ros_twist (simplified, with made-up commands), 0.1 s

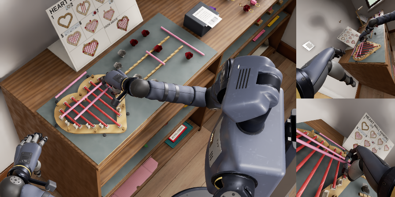R 526 -358 57, 25 -18 -95, 76 -57 31, 0, tips 17 39 106, 20 56 108, 7 44 67, -10 42 59, -21 41 54. L 660 70 247, -2 -40 -91, -5 91 -40, 96, tips 15 12 123, 21 -106 124, 4 -106 125, -13 -107 122, -28 -104 102. Camera 296 711 1621, 3 -56 -83, -99 -14 5

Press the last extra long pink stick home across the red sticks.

right_twist: {linear: {x: 0.025, y: 0.020, z: -0.031}, angular: {x: -0.02, y: -0.01, z: 0.04}}
right_gripper: {position: 0.001}
right_thumb: {thumb_x: 0.000, thumb_y: 0.000, thumb_z: 0.000}
right_index: {index_x: 0.000, index_y: 0.000, index_z: 0.000}
right_middle: {middle_x: 0.000, middle_y: 0.000, middle_z: 0.000}
right_ring: {ring_x: 0.000, ring_y: 0.000, ring_z: 0.000}
right_little: {little_x: 0.000, little_y: 0.000, little_z: 0.000}
left_twist: {linear: {x: 0.000, y: 0.000, z: 0.000}, angular: {x: 0.00, y: 0.00, z: 0.00}}
left_gripper: {position: 0.096}
left_thumb: {thumb_x: 0.000, thumb_y: 0.000, thumb_z: 0.000}
left_index: {index_x: 0.000, index_y: 0.000, index_z: 0.000}
left_middle: {middle_x: 0.000, middle_y: 0.000, middle_z: 0.000}
left_ring: {ring_x: 0.000, ring_y: 0.000, ring_z: 0.000}
left_little: {little_x: 0.000, little_y: 0.000, little_z: 0.000}
